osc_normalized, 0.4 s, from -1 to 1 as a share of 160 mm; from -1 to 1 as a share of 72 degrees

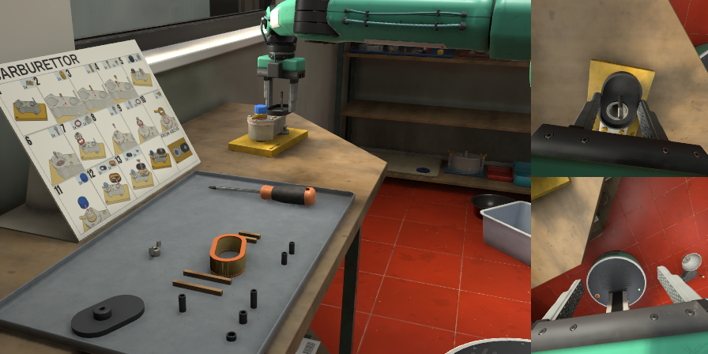R 487 -118 259, 0 0 -100, 0 -100 0, 110. L 742 36 87, 0 0 -100, -99 -15 0, 54. Base. Camera -62 1171 404, 56 -75 -34, -80 -60 1

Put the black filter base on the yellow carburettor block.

[0.000, 0.000, 0.000, 0.000, 0.000, 0.000, -1.00, -0.001, 0.005, -0.008, 0.000, 0.000, 0.000, -0.26, 0.000, 0.000, 0.000]
